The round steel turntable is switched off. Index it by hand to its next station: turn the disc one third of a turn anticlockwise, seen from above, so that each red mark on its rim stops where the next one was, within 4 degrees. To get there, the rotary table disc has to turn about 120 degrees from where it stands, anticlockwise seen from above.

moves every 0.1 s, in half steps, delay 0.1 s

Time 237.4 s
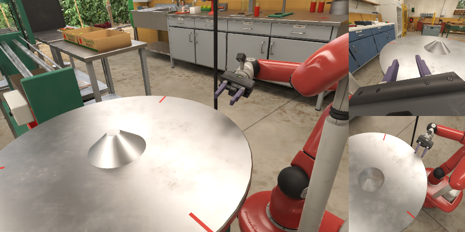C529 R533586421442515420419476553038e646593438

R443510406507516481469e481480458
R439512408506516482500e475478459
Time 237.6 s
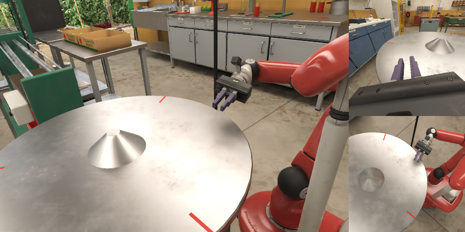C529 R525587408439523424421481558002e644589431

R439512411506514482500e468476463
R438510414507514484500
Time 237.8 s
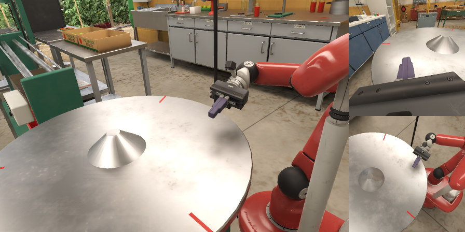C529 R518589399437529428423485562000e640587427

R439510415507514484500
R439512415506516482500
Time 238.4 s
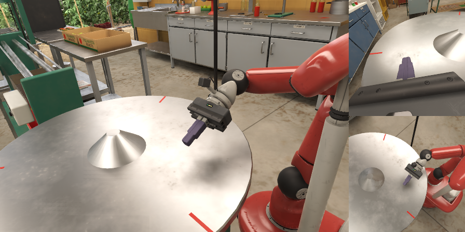C529 R498593372434546441432494573000e623579415

R444516415507516484500
R444518415506516482500
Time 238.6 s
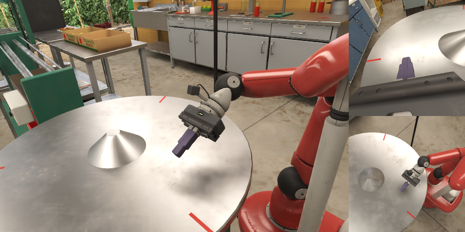C529 R492595363434552446436496576000e616578412

R449518423505514485500
R459518436504512488500
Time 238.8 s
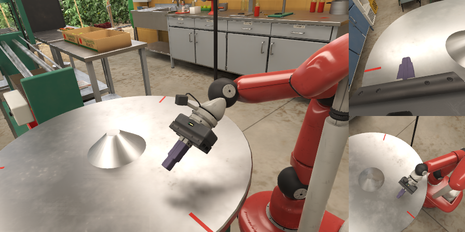C529 R487597356434556450439498579000e611577410

R472518454503508489500
R483518468502506492500
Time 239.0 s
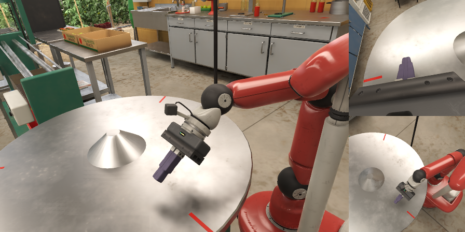C529 R483599349435560454442499581000e604577409

R491514485
hold
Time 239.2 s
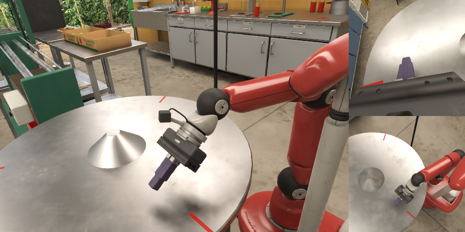C529 R482601346435562455443500582000e599576409

hold
hold
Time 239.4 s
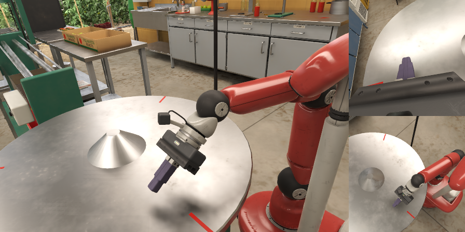C529 R481601346435562455443500582000e598576409

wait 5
R502504503
R502522503
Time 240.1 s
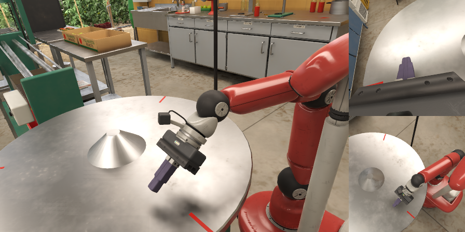C529 R481601346435562455443500582000e598576409

R501540502
R501542502
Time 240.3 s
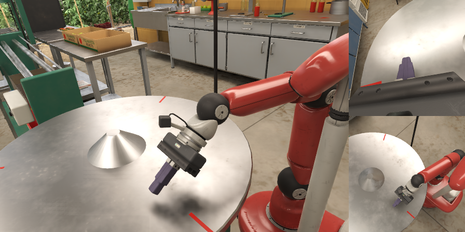C529 R481604346435562455443500582000e599576409

R503532501
R508528505
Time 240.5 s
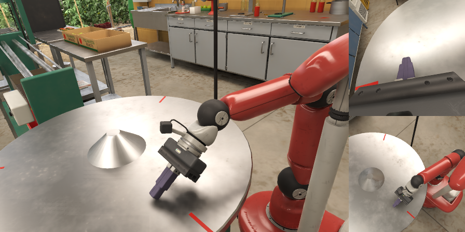C529 R481607346434560455443500582000e599576409

R516532511503502493500
R529534520504506491500
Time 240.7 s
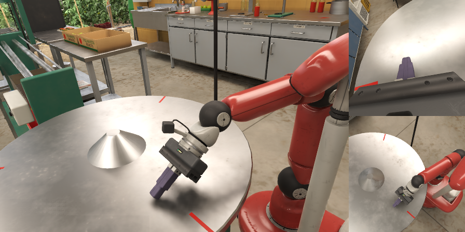C529 R482607347433559455444499583000e600576409

R540536532505508490500
R552538548506510487500
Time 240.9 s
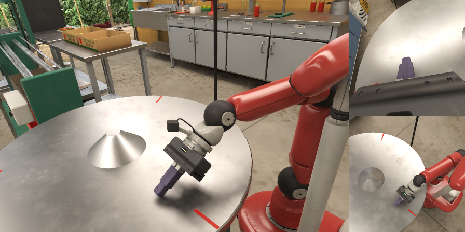C529 R486607349431558457447500585000e607577408

R561538561508512486500
R566538577507516484500
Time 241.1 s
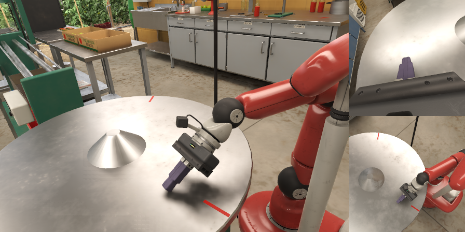C529 R490607353430559459449500586000e610577408

R564538590507518484500
R557538601507520484500
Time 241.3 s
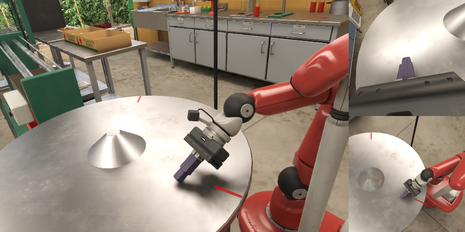C529 R497607361429560463455500589000e619579407

R548538606507520484500
R539538610507520484500
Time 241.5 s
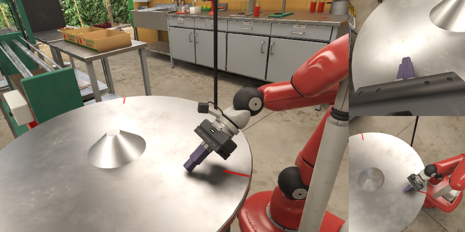C529 R504607373427562470462500593000e631582406

R528538612505520485500
R516538614505520485500
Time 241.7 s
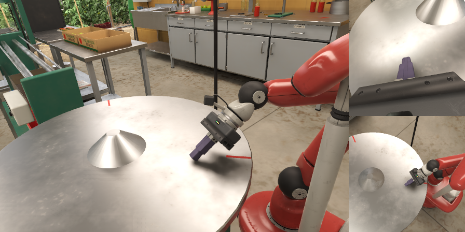C529 R507607384426563475469500595000e636584405

R508538617503520486500
R496540620503522489500
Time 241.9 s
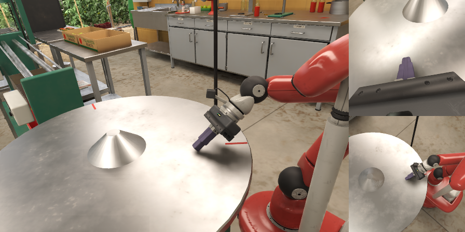C529 R509607392426564479473500596000e637585405

R486538619503522489500
R475538616503522489500
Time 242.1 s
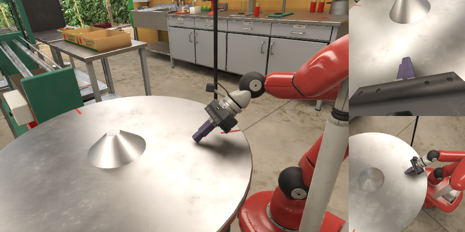C529 R508607407424564486482500598000e637585404

R465538615501520490500
R454538612502520492500
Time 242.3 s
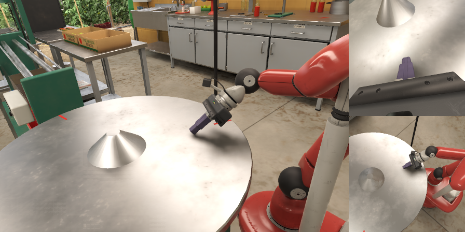C529 R506607418423564491489501599000e633583404

R444538609502522492500
R435538601500522493500
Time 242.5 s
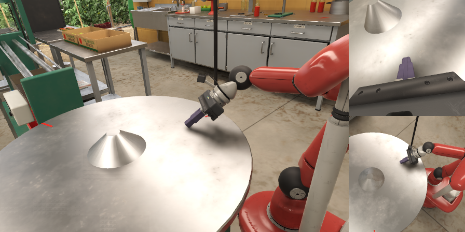C529 R502607426423563495494500600000e631582404

R427536596500522496500
R418538588500520496500
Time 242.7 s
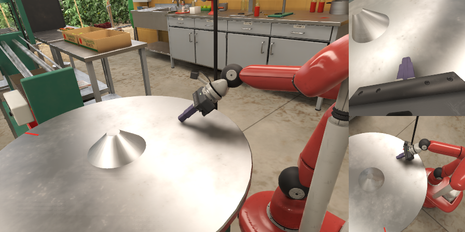C529 R496607436422563501501500600000e624580405

R415538580500520496500
R417538564500518496500
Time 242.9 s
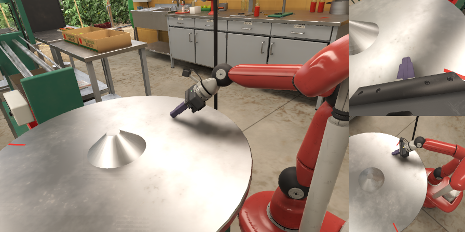C529 R487607446421561508510500600000e612577408

R425538550500516496500
R438540537499512494500
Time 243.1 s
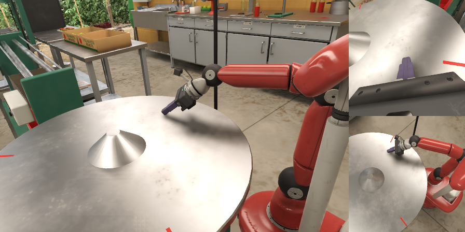C529 R479607451421559513516500599000e605577410

R451540527498508492500
R464542517498506492500
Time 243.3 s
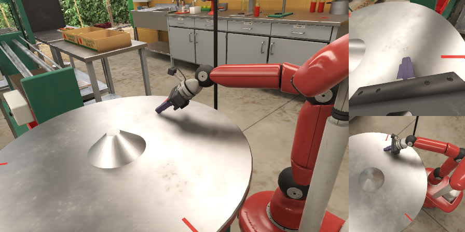C529 R474607454420559515519500598000e601576412

R477542512
R485542507
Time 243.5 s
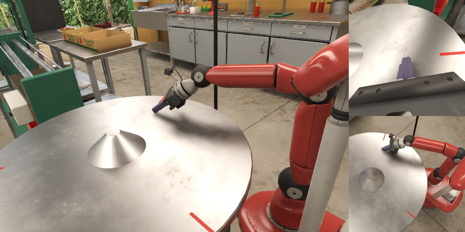C529 R473607455420558516520500598000e600576413

hold
hold
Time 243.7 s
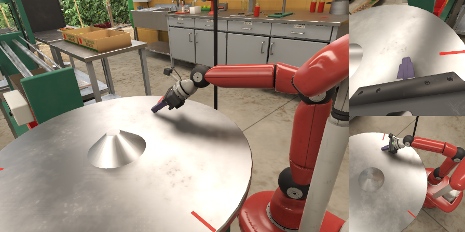C529 R472607455420558516520500598000e599576413

R492504502498502489540
R494464501498502492540
R501426495500500504540
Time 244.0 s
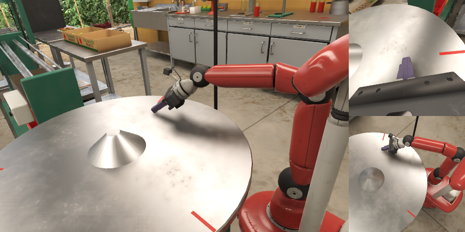C529 R472607455422560516520500598000e598576413

R519406481504500518540
R534416468506500525540
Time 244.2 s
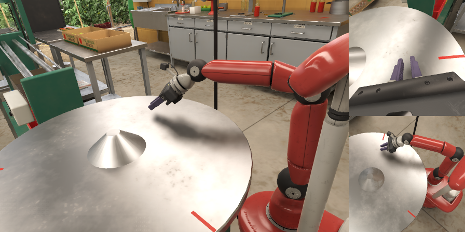C529 R471600455421559516521500598026e598577413

R541434459507500526540
R538456463505500523540
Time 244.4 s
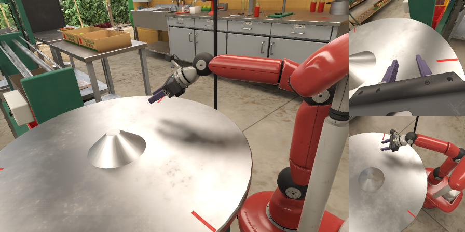C529 R474591452416552518521500598055e603577410

R527472472503500517540
R513488487501500509500
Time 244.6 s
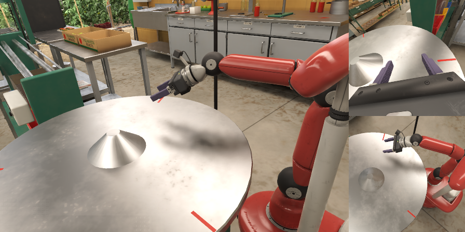C529 R478586447412544519521500598084e610577407

hold
hold
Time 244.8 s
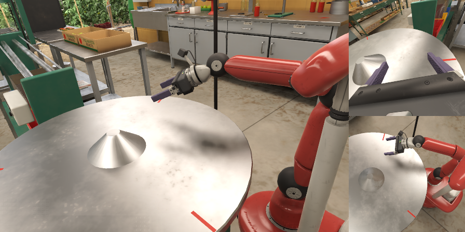C529 R480584445411540519521500598109e613578406

hold
hold
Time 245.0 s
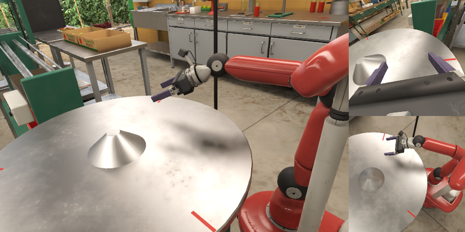C529 R480584445411540519521500598109e613578406

hold
hold
